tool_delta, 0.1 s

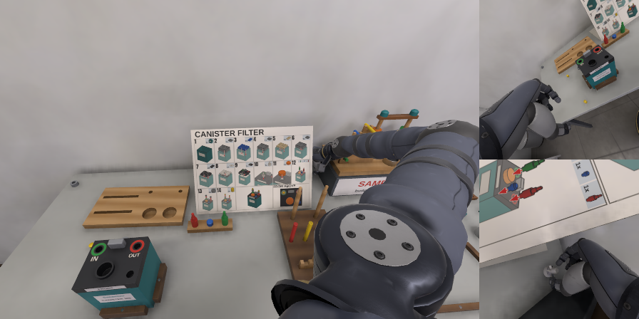R 301 593 664, 19 97 18, -68 0 73, 15, tips 15 26 125, 16 67 126, 7 44 75, -10 40 66, -21 39 60. L -409 335 9, 0 100 0, 15 0 -99, 28, tips 15 -17 124, 15 -77 125, 7 -44 74, -10 -40 66, -21 -39 59. Base. Head -49 39. Camera 628, 0 63 78, 100 0 0

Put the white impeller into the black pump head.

R500500500500500500496t500505500i500496500m500500500r500500500l500500500 L500500500500500500501t500500500m500499499r500500500l500500500 B500500500
